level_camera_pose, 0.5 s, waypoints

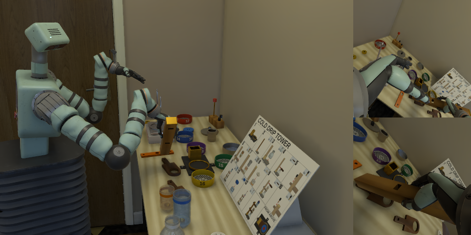R -40 587 1362, 3 100 -5, 98 -2 21, 37, tips 14 18 104, 17 69 107, 3 67 106. L -197 404 1644, 62 25 -75, -64 -40 -66, 81, tips 13 10 103, 18 -89 104, 3 -90 105. Base. Camera 1570, 0 35 94, 100 0 0
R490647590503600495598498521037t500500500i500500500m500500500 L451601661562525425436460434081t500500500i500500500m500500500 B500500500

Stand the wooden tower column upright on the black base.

R515625615517580443598494521023t498519495i500498501m501482495 L451601661561525425436460434081
